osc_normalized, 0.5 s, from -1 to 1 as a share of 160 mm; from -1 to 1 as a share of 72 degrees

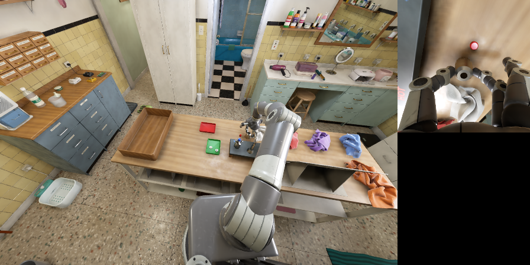R 695 -317 47, 0 0 -100, 99 11 0, 36, tips 0 -31 175, 30 94 177, 0 29 178, -30 94 176. Base. Camera 16 151 924, 63 -4 -77, -7 -100 0

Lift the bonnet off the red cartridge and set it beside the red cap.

[0.000, -0.001, 0.100, 0.000, 0.000, 0.007, 0.36, 0.000, -0.048, 0.004, 0.000, 0.116, -0.066, 0.000, 0.051, 0.005, 0.000, 0.097, -0.050, 0.000, 0.000, 0.000]
